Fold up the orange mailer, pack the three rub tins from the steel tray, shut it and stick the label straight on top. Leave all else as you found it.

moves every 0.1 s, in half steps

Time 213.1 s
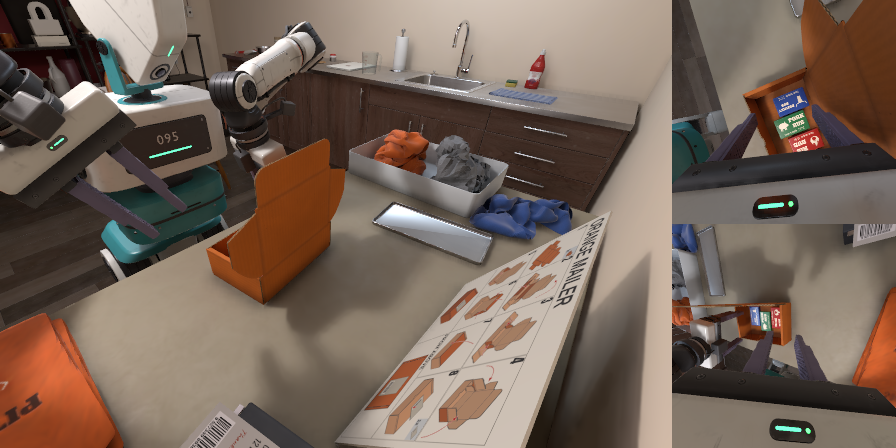C535 R437563340529588538437548439040e350536322 L468594399521596519567500425102e479519459

R522470526503496495500 L527480545494534506500e526498579
R521470528503496495496 L527480545494534506503
R525472528502496497500 L526478543496536507500
R528474528502496497496 L527476538496536507500
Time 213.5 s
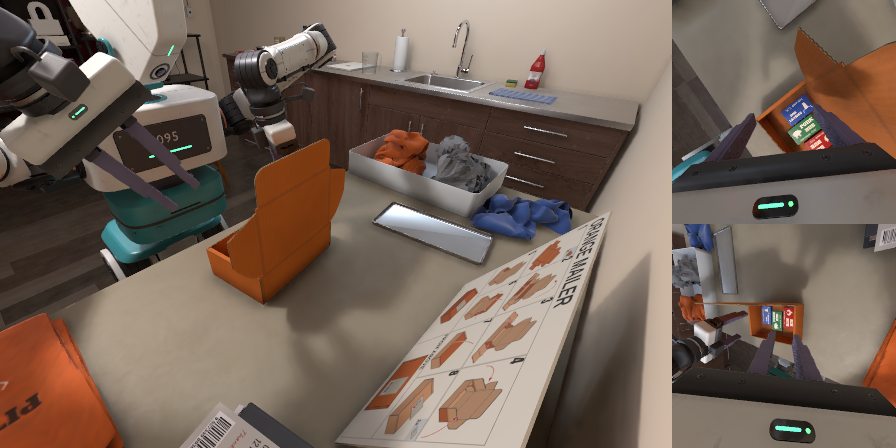C535 R443556347531586541441551438032e355533324 L475588410520598506540498408107e485520477

R530476524503498495500e523484513 L528476536494534506500
R530476524503496495496 L527472534494534506504
R530478524503496495500 L527470529494536506500
R533482523505496496496 L527468525494536506500
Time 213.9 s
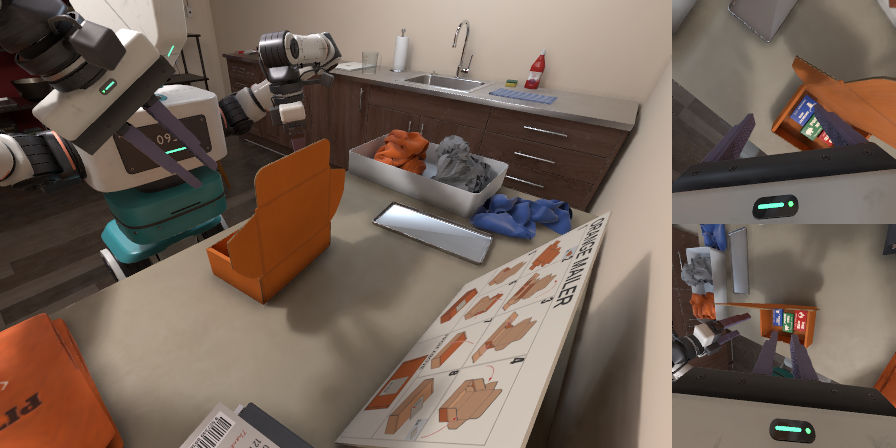C535 R449551353533584544445555437024e361530327 L481582417515599496514494401111e488526492

R536482523504496498500 L528468523494536506500
R538484522502496497496 L528466520496536507505e502516538
R538486522503496495500 L528466520496536507500e500512532
R536486521503496495496 L527464518494536506500
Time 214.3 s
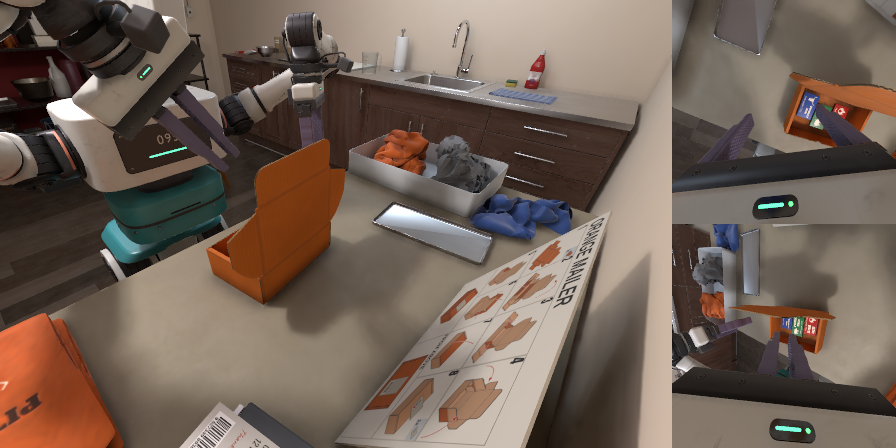C535 R458547358533582547448558437016e369528331 L487575422508599489486490402116e489530501

R538486522503498495500 L528466516494536506500
R540488523503498495497 L531470515494534506504
R538490522503496495500 L532474509494534506500
R538494522502496497500 L536478502493536505503
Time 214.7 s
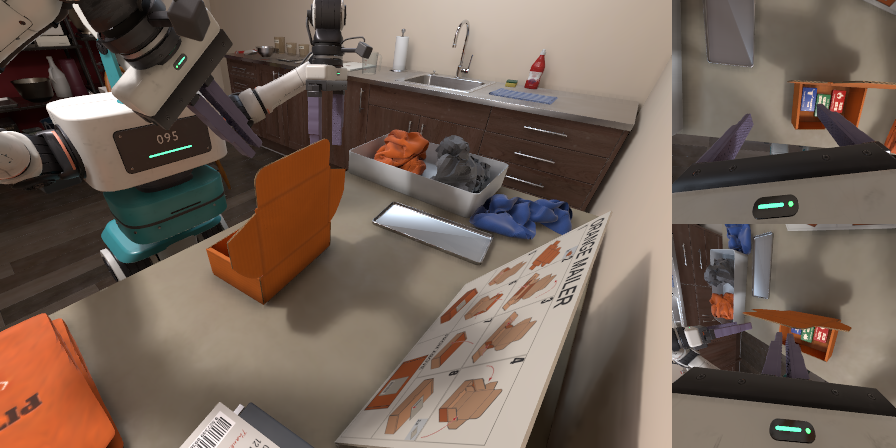C535 R466544363535579550452561437008e377528335 L494568425499598483460484410120e490534505

R537500524502496497500 L541486489493536505500
R534506529503496495492 L546496476494536506500
R534508529503496495500 L553506459495536504500
R532506525503496495500 L556512451494534503500e510498446
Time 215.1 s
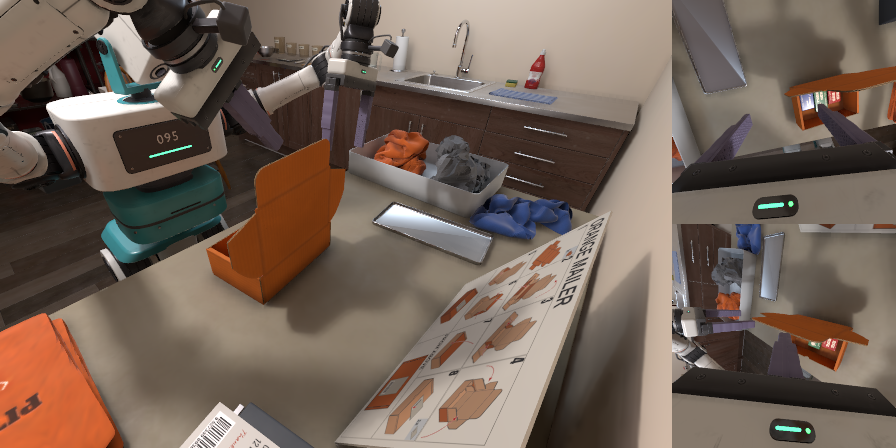C535 R474545369535577553456563436000e384529339 L504566420488597479438477425123e493535498

R519504515 L535510467496520502500
L510504490498506499503
hold
R500500500
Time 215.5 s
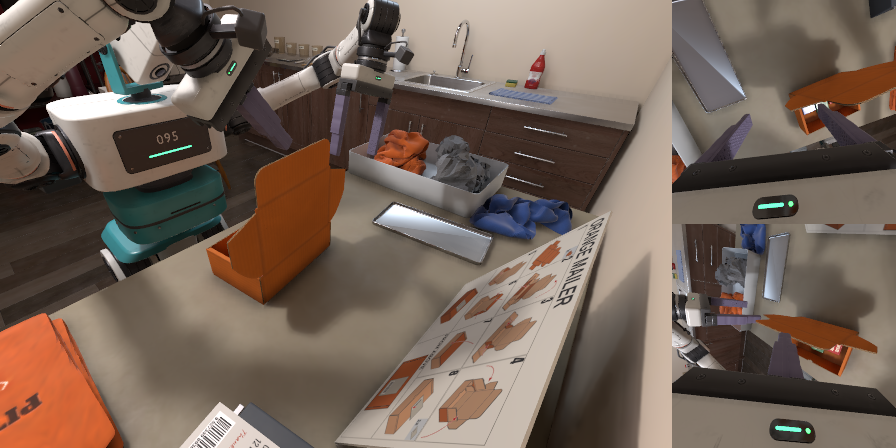C535 R476546371536576554458564436000e386529340 L508568416485597479431475432123e493535493

L501500498
R500500500 L501500498500498500503
hold
L500500500500500500500
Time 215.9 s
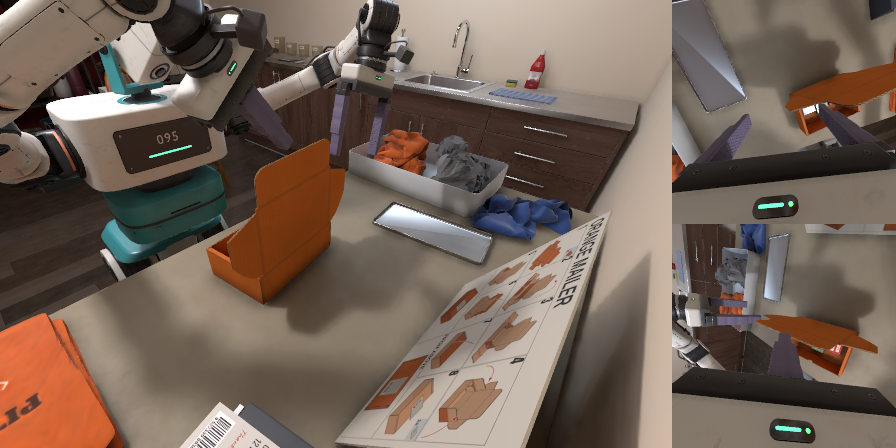C535 R476546371536576554457564436000e386529340 L509568416486597479432475431126e493535493

hold
hold
R497516501
R493528501e480508482
R486522504
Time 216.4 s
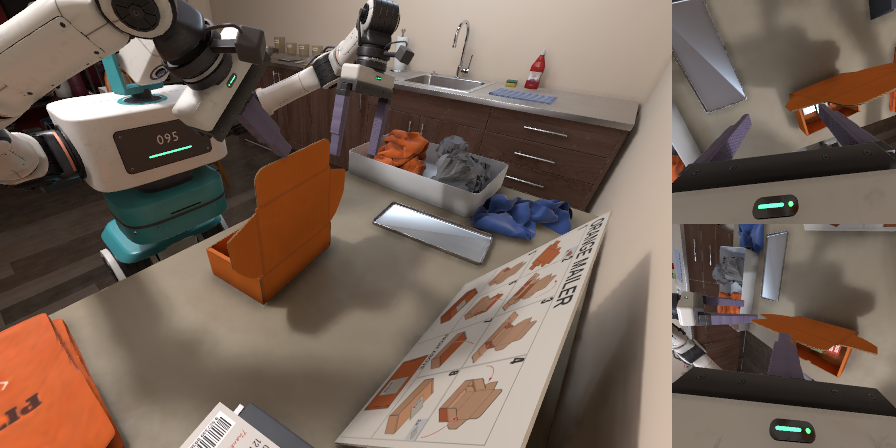C535 R475549371536576554457564436000e384530338 L509568416486597479432475431126e493535493

R480510511
R472512521
R466520524
R466534524
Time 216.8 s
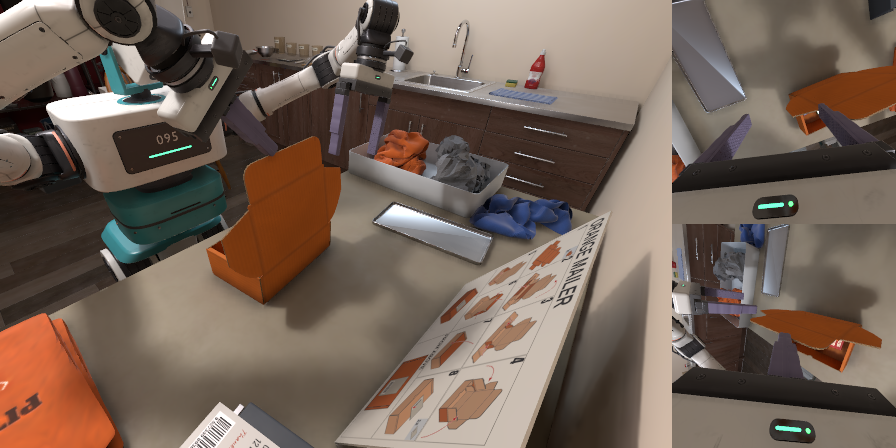C535 R468551376537576554458565437000e377531333 L508567416486597479432475432126e493535493

R469546522
R477560517
R484574512
R492580507
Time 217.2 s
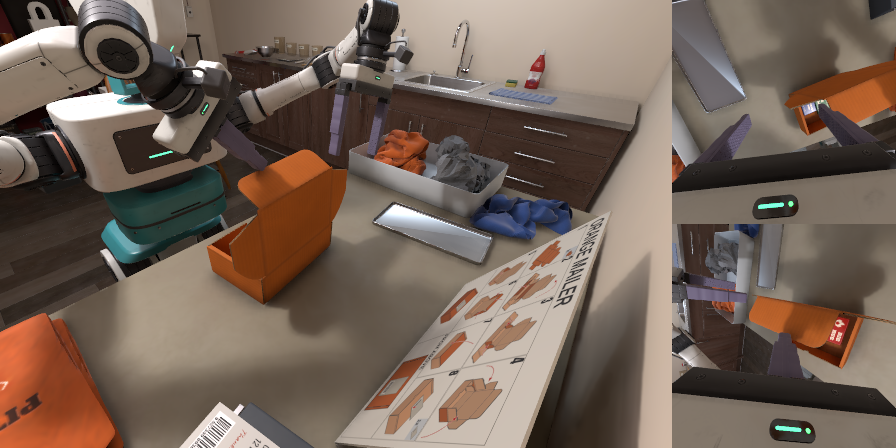C535 R463561379537576554458565437000e370535328 L509568416486597479432475431126e493535493

R495560504e491516488
R502556501
R506546497
R504500498
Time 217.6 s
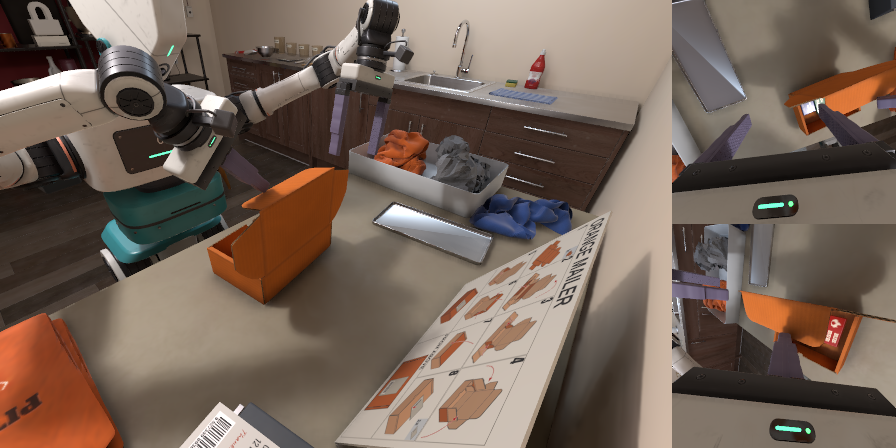C535 R463570379536576554458565437000e369539325 L508568416486597479432475431126e493535493

R500448500
R507422495 L499500502
R518426485496500502538 L498500496
R513450473485494505500 L487500479
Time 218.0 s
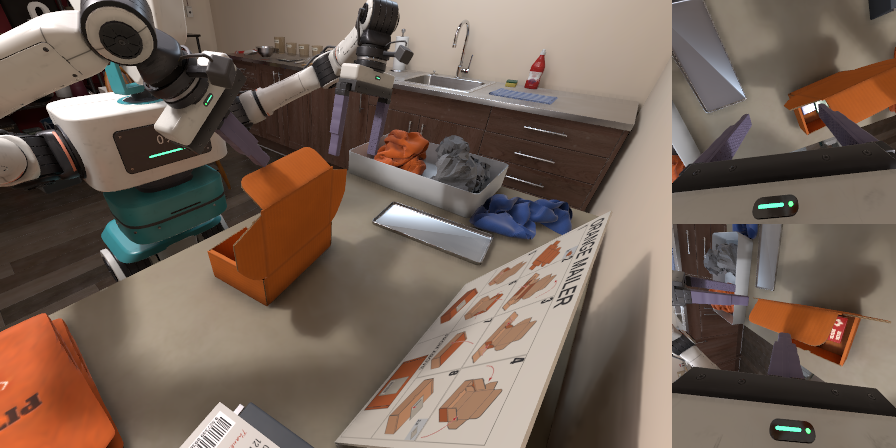C535 R465556378535577553457564436000e373533329 L508568416486597479432475431126e493535493

R504474461473490510540 L473500462
R504494449467488513540 L467500453
R510508441467486513540 L467500453
R519528435467486513540 L469500453
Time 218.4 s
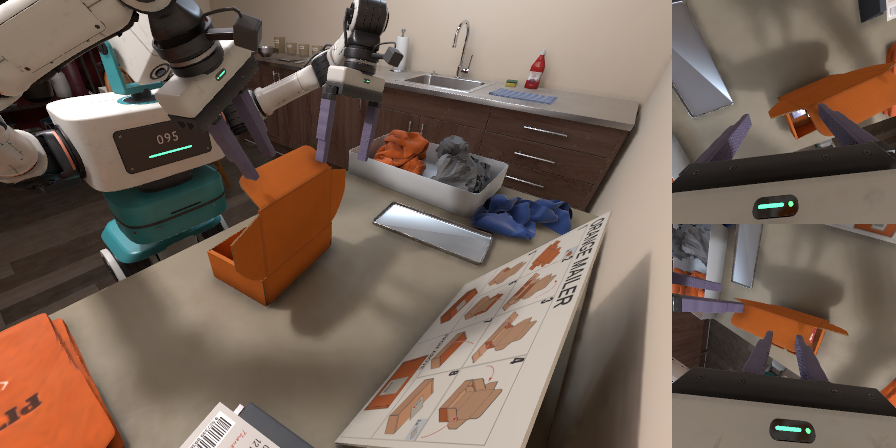C535 R467554365522591535460541418052e383526340 L501568405486597479432475431126e493533487

R522546437470488513540 L469500453
R516562461476492509540e526506519 L468500452e492486466
R505566482485496505540 L469500457
R499542495492498502522 L480500475
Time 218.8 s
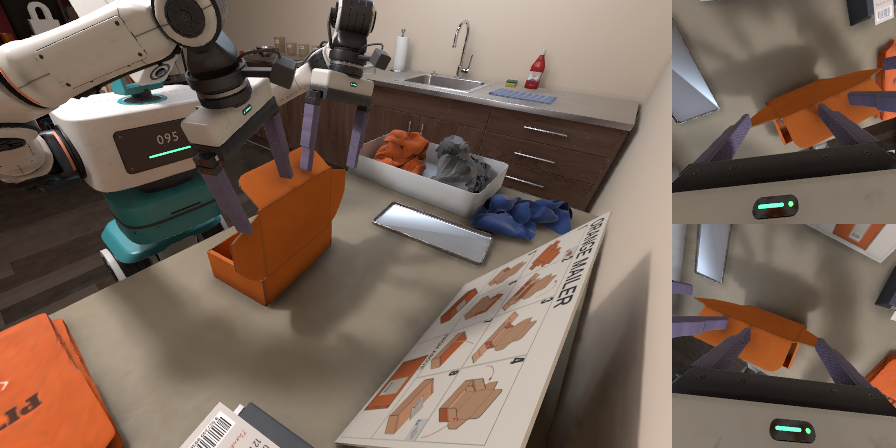C535 R469567358514597522462526411125e390528345 L494567396486597479432475431126e492531479

L494500490
hold
R500500500
hold
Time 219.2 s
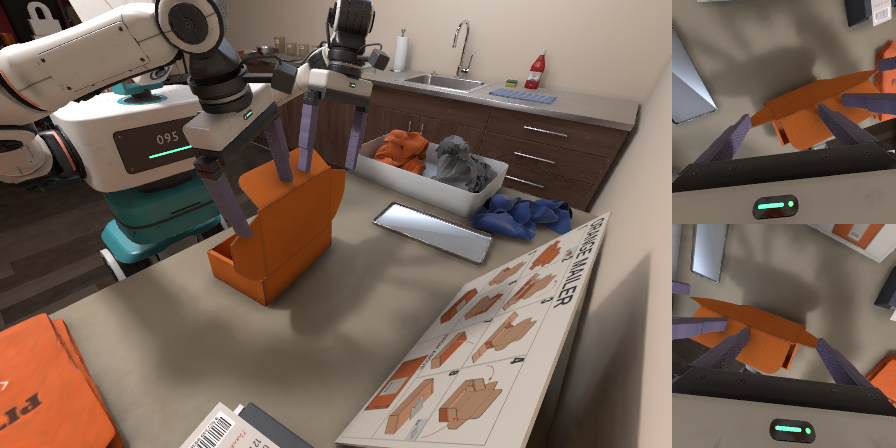C535 R469567358514597521462525411125e389528344 L494567395486597479432475431126e492531478

hold
R505514496 L503514499500498500500
R509526492502498501500 L504528498500494500500
R507528492502500501500 L504528498502494501500
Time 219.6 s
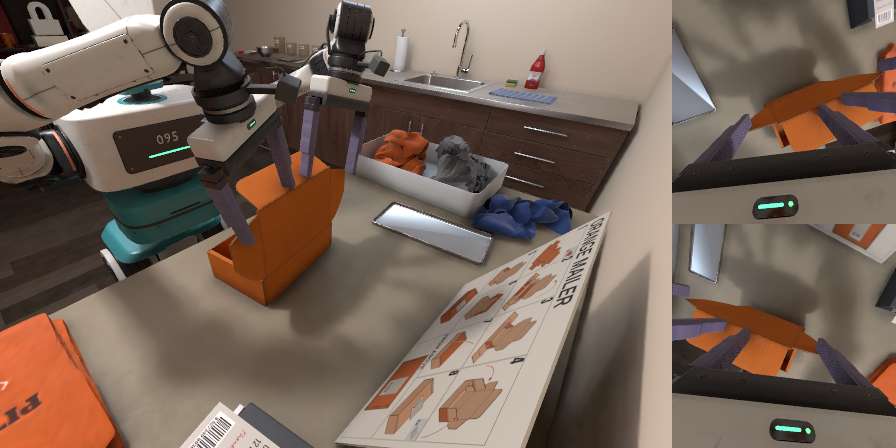C535 R471571357514597522463526411125e390529343 L494570395486596478434474430126e492532479

R501520498502504501500 L502522501501494503500
R494514503503512502500 L497516505500486504500
R490512506508522502500 L493512508501478507500
R488512509511528504500 L489512507501472510500
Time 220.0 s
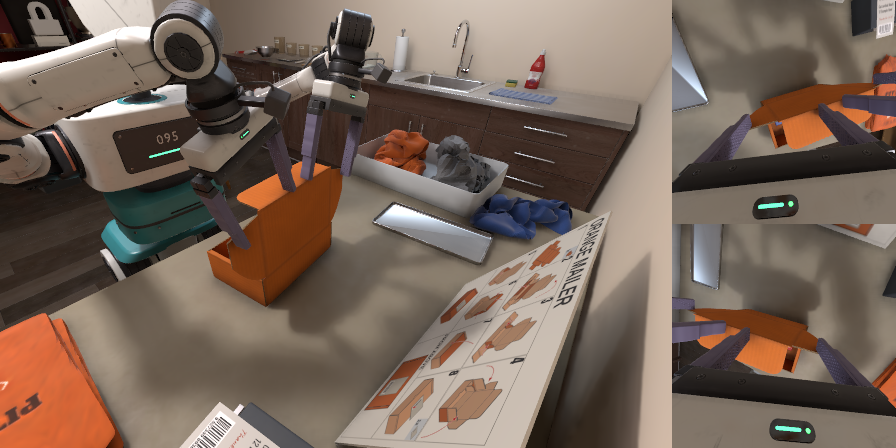C535 R469572358517595526453530417125e387531340 L493572396483595475444470423126e493534482

R489512512514532503494 L484514507499468513493
R490514517517532503500 L482514503495466518500
R492514518521530503486 L482514499494468519484e503512536
R497512521526528499500 L481512494490472522500
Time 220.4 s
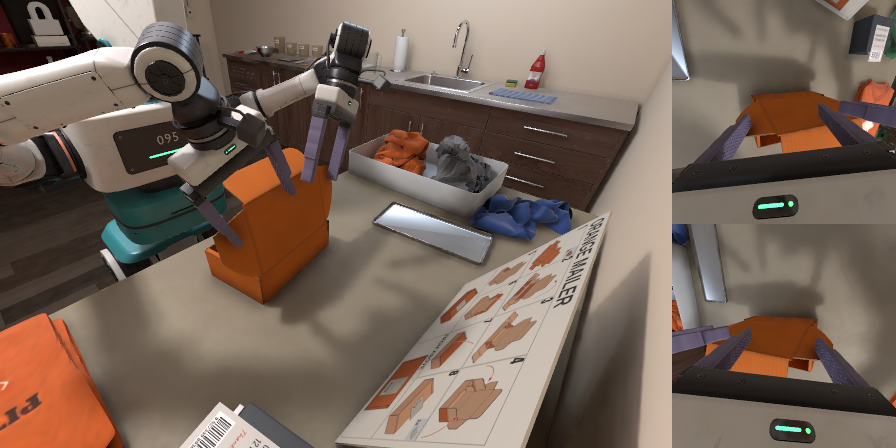C535 R467575361522591535435540436111e381533334 L489575396478591465468459414117e494537489

R499504518528524495487e466516471 L482504492484476523479
R502502517525514493500 L488504493484486521500
R505504512520508493494 L492504493487492515495
R504504509520506493500 L493504492488494514500
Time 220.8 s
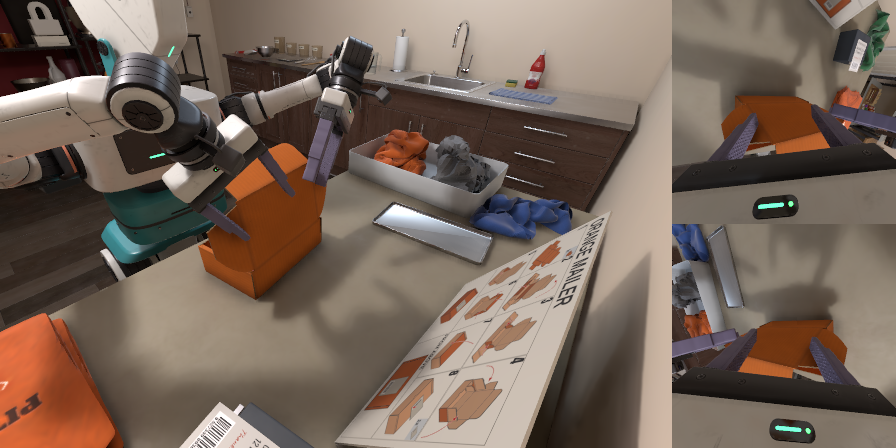C535 R468576364530584546431552450099e374537328 L487576395470584454483448417100e495542497

R503502506517504494500 L493504492486496513500
R503502506509502496500 L498502496491498508500
hold
R500500500
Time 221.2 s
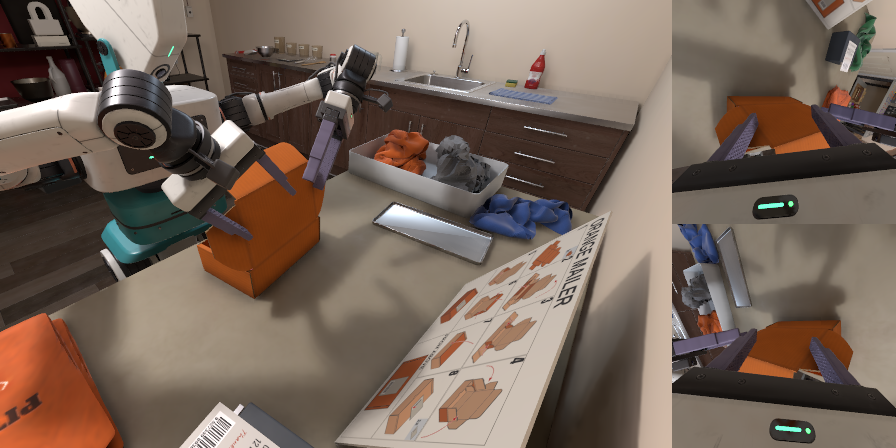C535 R468576365534579552432558456099e372540326 L486576394466578448488441420100e496545500

L500500500
hold
hold
R506478490496494500503 L514478499503506495503
R510460478488486500507 L525460500504514489507
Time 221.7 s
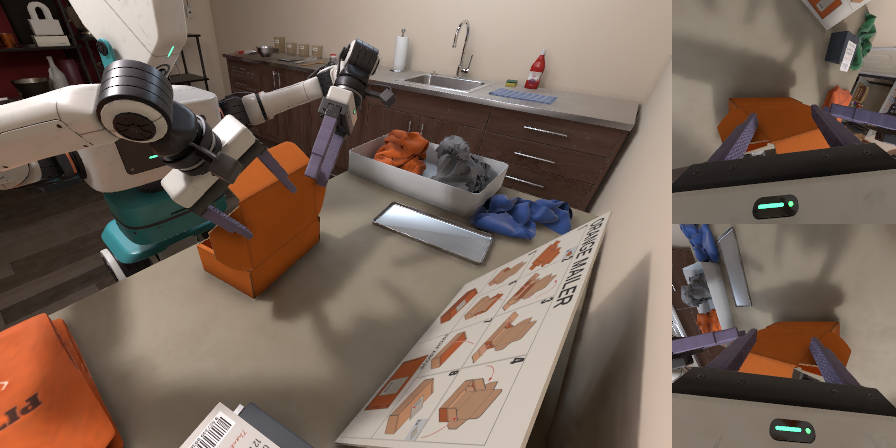C535 R469573364532580551434557452099e374540327 L488572394467580450483443420100e496544498

R503466483484480500500 L516466504506518485500
R493482496479478500504 L501482510508522482511
R488488500478476499500 L493488512510524478500
R486490501477474501505 L492492514510524478504e491472479
